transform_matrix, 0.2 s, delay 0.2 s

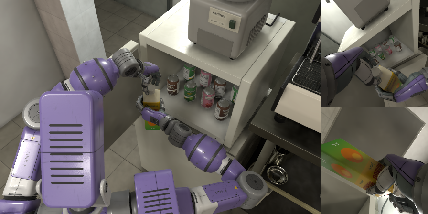R 537 -227 286, 99 -13 -8, 13 99 -2, 55, tips 17 10 124, 21 80 125, 5 80 125, -12 80 121. L 529 -230 378, 0 0 -100, -74 67 0, 42, tips 15 -19 124, 21 -75 125, 4 -75 125, -12 -76 122. Camera -210 -175 1155, 63 -7 -77, -15 -99 -3
right matrix: -0.077 0.129 0.989 0.537 -0.007 0.991 -0.130 -0.227 -0.997 -0.017 -0.075 0.286; gripper: 0.055; thumb: 0.017 0.010 0.124; index: 0.021 0.080 0.125; middle: 0.005 0.080 0.125; ring: -0.012 0.080 0.121
left matrix: -0.674 -0.739 -0.001 0.529 -0.739 0.674 0.000 -0.230 0.000 0.000 -1.000 0.378; gripper: 0.042; thumb: 0.015 -0.019 0.124; index: 0.021 -0.075 0.125; middle: 0.004 -0.075 0.125; ring: -0.012 -0.076 0.122

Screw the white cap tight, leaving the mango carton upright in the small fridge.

right matrix: -0.058 0.605 0.794 0.537 0.027 0.796 -0.605 -0.234 -0.998 -0.014 -0.063 0.291; gripper: 0.041; thumb: 0.015 0.040 0.119; index: 0.020 0.063 0.122; middle: 0.004 0.070 0.123; ring: -0.012 0.077 0.121
left matrix: -0.449 -0.894 -0.001 0.528 -0.894 0.449 0.000 -0.230 0.001 0.001 -1.000 0.378; thumb: 0.015 -0.018 0.124; ring: -0.012 -0.075 0.122
